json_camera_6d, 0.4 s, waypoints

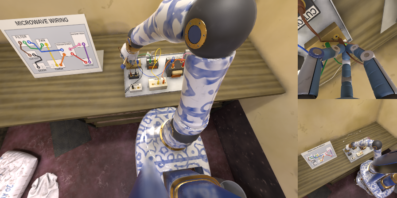R -130 -246 680, -34 -4 94, -53 -81 -23, 1, tips 0 -14 145, 6 0 149, -5 0 148. Base. Head -7 66. Camera 1455, 0 -41 -91
{"arm": {"position": [-0.130, -0.246, 0.680], "rotation": [-0.775, 0.578, -0.254, -0.534, -0.815, -0.225], "gripper": 0.001, "thumb": [0.000, -0.014, 0.145], "index": [0.006, 0.000, 0.149], "middle": [-0.005, 0.000, 0.148]}, "base": [0.000, 0.000, 0.000], "head": [-0.120, 1.149]}

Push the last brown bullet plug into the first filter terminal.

{"arm": {"position": [-0.129, -0.240, 0.682], "rotation": [-0.784, 0.594, -0.179, -0.549, -0.799, -0.245], "gripper": 0.004, "thumb": [0.000, -0.012, 0.145], "index": [-0.007, -0.004, 0.142], "middle": [0.009, -0.005, 0.141]}, "base": [0.000, 0.000, 0.000], "head": [-0.120, 1.149]}
